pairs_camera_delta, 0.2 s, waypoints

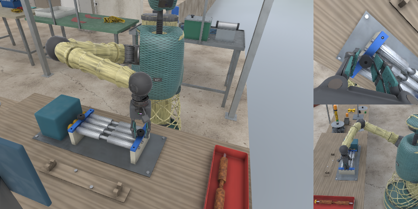R -68 113 847, -4 81 58, -100 -2 -4, 42. Base. Camera 703, 4 -81 -58

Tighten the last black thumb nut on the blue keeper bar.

position x=+0 y=+0 z=+0 rotation rx=+1.0 ry=-20.9 rz=-15.0 grip=+1 | base forward=+0 left=+0 turn_left=+0.0
